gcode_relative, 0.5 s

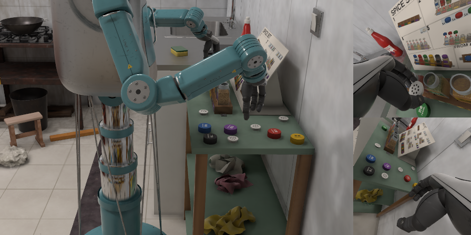R 422 -309 213, 0 0 -100, 50 86 0, 54, tips 15 12 124, 21 81 126, 4 81 125. L 374 395 150, 0 0 -100, -68 -73 0, 30, tips 15 -23 124, 21 -69 125, 4 -68 125. Base. Camera 188 -1385 680, 2 91 -41, 100 -2 1

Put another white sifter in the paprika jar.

T1 G91 G1 X0.0 Y0.0 Z0.0 A0.0 B0.0 C0.0 S53.8
T2 G91 G1 X30.1 Y47.7 Z-14.1 A-0.2 B0.0 C-6.2 S15.1
